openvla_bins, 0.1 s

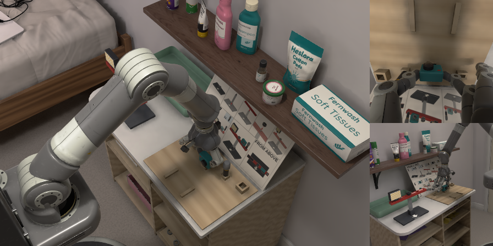R 78 121 1613, 7 61 79, -60 -60 52, 49, tips 0 -38 175, 30 109 169, 0 35 178, -30 110 169. Camera 1371, 0 -65 -76

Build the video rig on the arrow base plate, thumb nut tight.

127 121 121 128 128 128 57 128 128 128 128 128 128 128 128 128 128 126 129
